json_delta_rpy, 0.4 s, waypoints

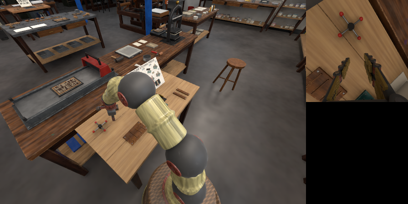R 672 171 117, 28 6 -96, 94 -21 26, 46. Base. Head -29 48. Camera 48 155 898, 58 -32 -75, -48 -88 0

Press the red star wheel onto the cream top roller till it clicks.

{"arm": {"position": {"x": 31.2, "y": 127.6, "z": -28.9}, "rotation": {"roll": -3.8, "pitch": 16.8, "yaw": 18.3}}, "base": {"forward": -0.1, "left": 0.1, "turn_left": 0.0}}
